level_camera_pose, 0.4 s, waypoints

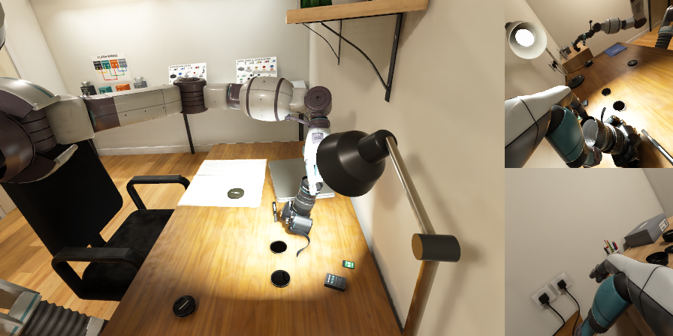R -95 431 -128, 83 35 43, 51 -17 -84, 119, tips 21 -14 152, 30 130 154, 6 130 155. L 147 446 704, -3 100 0, 10 0 99, 40, tips 22 -15 153, 22 -98 155, 9 -54 81. Base. Camera 1348, -4 47 88, 100 9 0
R476608218583535543551483416119t500500500i500500500m500500500 L537611426497600500510500599040t500500500i500500500m500500500 B500500500

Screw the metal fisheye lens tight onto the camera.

L549615425513599500509499600025t500483498i502517498m500498498
